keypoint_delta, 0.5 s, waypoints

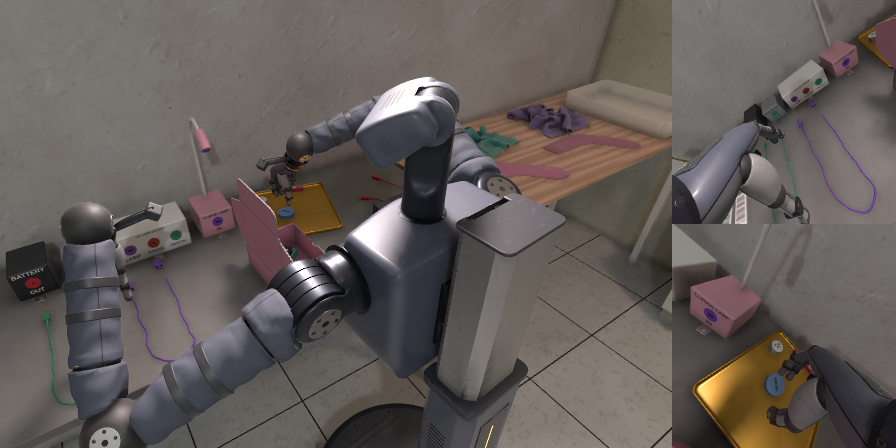R -170 683 1096, 0 100 0, -55 0 84, 47, tips 15 16 125, 23 78 126, 6 78 125, -10 40 66, -21 39 59. L -442 584 644, 0 100 0, 59 0 -81, 96, tips 15 12 123, 23 -106 124, 6 -106 125, -10 -40 66, -21 -39 60. Base. Camera 1588, -1 58 81, 100 2 0

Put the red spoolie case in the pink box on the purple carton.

R491550669470506517521494527t500500500i500500500m500500500r500500499l500500500 L500500500t500500500i500500500m500500500r500500500l499500500 B500500500
